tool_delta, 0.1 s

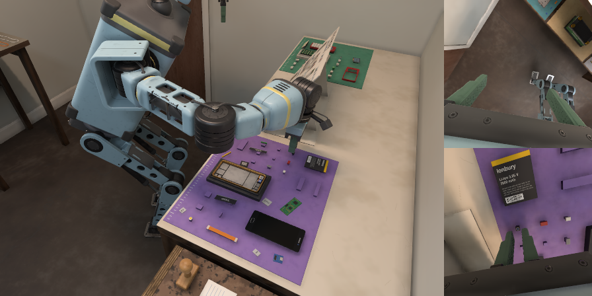R 235 655 715, 0 100 -1, -43 0 -90, 16. L 6 480 1451, 0 100 0, 1 0 -100, 110. Base. Camera 689, 0 68 74, 100 0 0

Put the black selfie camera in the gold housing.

R500500504500500500500 L500500500 B500500500
